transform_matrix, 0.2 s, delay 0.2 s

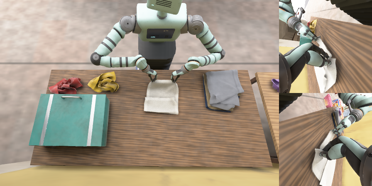R 388 -47 62, 41 0 -91, 4 100 2, 0, tips 16 36 104, 16 49 104, 4 43 106. L 394 127 65, 41 0 -91, 4 100 2, 0, tips 12 -33 105, 18 -47 105, 2 -44 107. Base. Camera 872 -132 1135, -33 -1 -94, -1 100 -1
right matrix: -0.912 0.043 0.409 0.388 0.046 0.999 -0.004 -0.047 -0.409 0.015 -0.913 0.062; gripper: 0.000; thumb: 0.016 0.036 0.104; index: 0.016 0.049 0.104; middle: 0.004 0.043 0.106
left matrix: -0.912 0.038 0.408 0.394 0.044 0.999 0.005 0.127 -0.408 0.022 -0.913 0.065; gripper: 0.000; thumb: 0.012 -0.033 0.105; index: 0.018 -0.047 0.105; middle: 0.002 -0.044 0.107
base: 0.000 0.000 0.000

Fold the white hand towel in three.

right matrix: -0.945 0.042 0.323 0.411 0.044 0.999 -0.004 -0.049 -0.323 0.011 -0.946 0.091; thumb: 0.017 0.068 0.085; index: 0.017 0.031 0.096; middle: 0.004 0.028 0.097
left matrix: -0.943 0.040 0.330 0.417 0.044 0.999 0.003 0.127 -0.330 0.017 -0.944 0.094; thumb: 0.017 -0.069 0.083; index: 0.016 -0.026 0.094; middle: 0.005 -0.028 0.098
